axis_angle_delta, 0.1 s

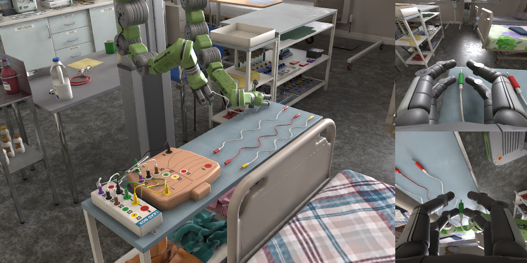R 485 -174 168, 14 32 -94, -91 42 0, 23, tips 18 -20 147, 18 20 146, -18 11 144, -18 -11 144. L 488 269 31, -3 94 -34, 100 4 0, 18, tips 18 17 146, 18 -17 146, -18 -17 146, -18 17 146. Base. Camera 1513 -1299 855, -61 63 -48, 73 68 -3

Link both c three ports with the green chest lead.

right position: 0.0 0.0 0.0; gripper: 2.4; thumb: 0.0 0.1 0.0; index: 0.0 0.0 0.1; middle: -0.1 -1.6 -0.8; ring: -0.1 1.6 -0.8
left position: 0.0 -0.1 -0.5; rotation: -0.52 -0.60 -0.61 0.2; gripper: 1.7; thumb: 0.0 0.0 0.0; index: 0.0 0.0 0.0; middle: 0.0 0.0 0.0; ring: 0.0 0.0 0.0
base: 0.0 0.0 0.0
